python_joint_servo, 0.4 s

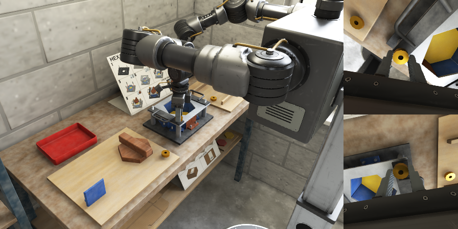R joints 93 2 -127 60 -58 20 -32, 628 -119 124, 0 0 -100, 8 -100 0, 32. L joints 88 9 -109 99 -71 -5 31, 468 74 123, 0 0 -100, 52 -86 0, 33. Torso joints 864. Camera -144 808 786, 55 -62 -57, -74 -67 1
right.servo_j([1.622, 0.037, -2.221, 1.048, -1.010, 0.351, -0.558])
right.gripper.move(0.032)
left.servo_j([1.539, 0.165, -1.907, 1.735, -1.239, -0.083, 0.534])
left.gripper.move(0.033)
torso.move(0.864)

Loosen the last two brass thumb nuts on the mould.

right.servo_j([1.633, 0.031, -2.238, 1.057, -1.004, 0.370, -1.436])
right.gripper.move(0.000)
left.servo_j([1.547, 0.168, -1.911, 1.742, -1.232, -0.078, 1.437])
left.gripper.move(0.000)
torso.move(0.863)
